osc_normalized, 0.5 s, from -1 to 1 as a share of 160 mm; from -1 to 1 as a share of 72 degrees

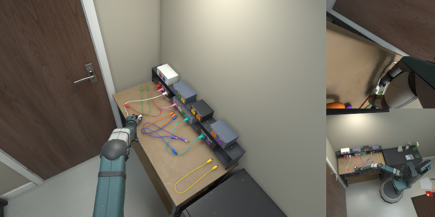R 725 -412 13, 33 -87 -36, 86 43 -26, 5, tips 16 32 124, 16 58 125, 7 45 63. Base. Camera 19 -142 977, 54 -35 -76, -52 -86 3

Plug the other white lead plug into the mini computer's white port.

[-0.044, -0.116, 0.294, 0.025, -0.032, -0.037, 1.00, 0.000, 0.000, 0.000, 0.000, 0.000, 0.000, 0.000, 0.000, 0.000, 0.000, 0.000, 0.000]
